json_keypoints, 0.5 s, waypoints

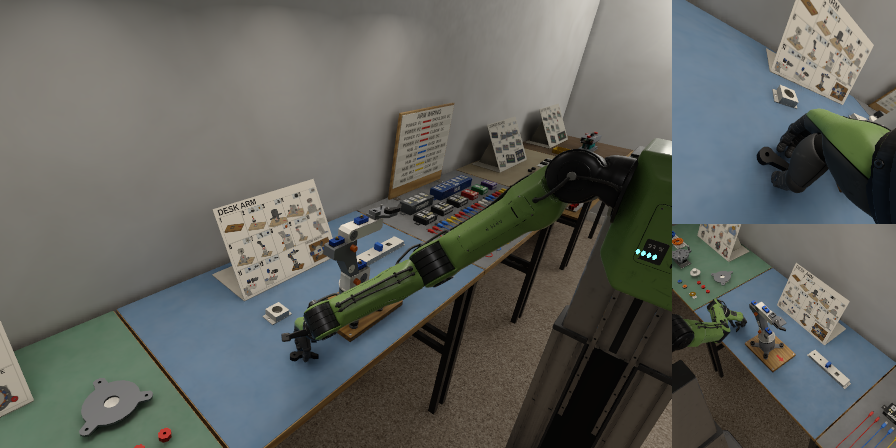R 356 -600 19, -1 -1 -100, -52 -85 1, 29, tips 15 25 124, 24 69 126, 6 69 125, -10 40 66. Base. Camera 925 -28 826, -67 -58 -46, -67 74 6
{"arm": {"points": [357.2, -599.6, 139.3, 368.4, -579.6, 19.1, 342.9, -621.4, 19.7], "thumb": [14.8, 24.8, 124.1], "index": [24.0, 69.0, 125.7], "middle": [6.2, 68.6, 125.2], "ring": [-9.8, 40.2, 66.3]}, "base": [0.0, 0.0, 0.000]}

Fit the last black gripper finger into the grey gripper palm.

{"arm": {"points": [355.3, -601.8, 135.8, 364.9, -585.3, 15.7, 344.2, -619.3, 16.0], "thumb": [14.8, 28.8, 124.1], "index": [24.0, 63.0, 125.7], "middle": [6.2, 63.6, 125.2], "ring": [-9.8, 40.2, 66.6]}}
